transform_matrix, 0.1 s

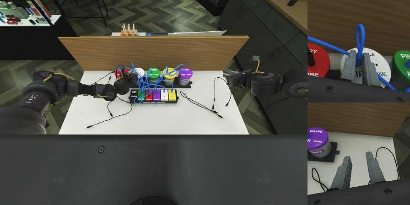R 512 -419 270, 80 0 -60, 18 -95 26, 28. L 658 146 147, 93 -20 -32, -21 -98 1, 12. Base. Head 0 63. Camera 106 -1 707, 46 0 -89, 0 -100 0
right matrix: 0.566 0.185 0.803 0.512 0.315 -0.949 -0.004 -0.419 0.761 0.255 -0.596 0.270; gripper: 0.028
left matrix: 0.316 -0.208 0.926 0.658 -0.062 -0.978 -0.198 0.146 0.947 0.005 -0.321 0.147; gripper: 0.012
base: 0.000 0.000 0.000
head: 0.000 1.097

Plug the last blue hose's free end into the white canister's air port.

right matrix: 0.570 0.186 0.800 0.517 0.315 -0.949 -0.004 -0.419 0.758 0.255 -0.600 0.268
left matrix: 0.364 -0.217 0.906 0.658 -0.084 -0.976 -0.200 0.146 0.928 -0.004 -0.373 0.120; gripper: 0.000
